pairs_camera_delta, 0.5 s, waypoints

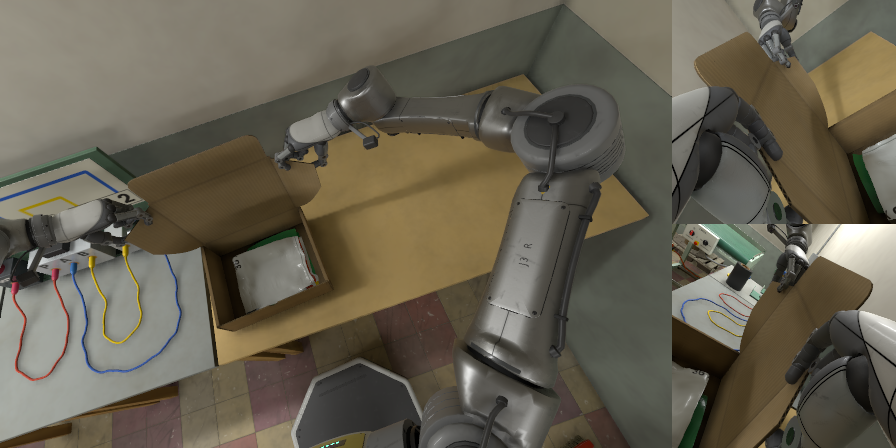R -84 -132 715, -24 47 85, -95 8 -31, 28, tips 15 20 122, 17 82 124, 7 47 81, -11 43 72. L -446 16 695, 42 20 89, -76 62 21, 28, tips 15 -20 122, 17 -81 124, 6 -47 80, -11 -44 71. Base. Camera 1693, -12 -41 -90

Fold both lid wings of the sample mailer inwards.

R: position x=-2 y=+23 z=-7 rotation rx=+3.6 ry=+6.5 rz=+20.4 grip=-1 thumb thumb_x=+0 thumb_y=+0 thumb_z=+1 index index_x=-2 index_y=-1 index_z=+0 ring ring_x=+0 ring_y=+0 ring_z=+0 | L: position x=+17 y=+16 z=-5 rotation rx=+0.0 ry=-7.6 rz=-20.2 grip=-17 thumb thumb_x=+1 thumb_y=-7 thumb_z=-1 index index_x=+0 index_y=+5 index_z=-1 middle middle_x=+1 middle_y=+0 middle_z=-2 ring ring_x=+0 ring_y=+0 ring_z=-2 | base forward=+0 left=+0 turn_left=+0.0
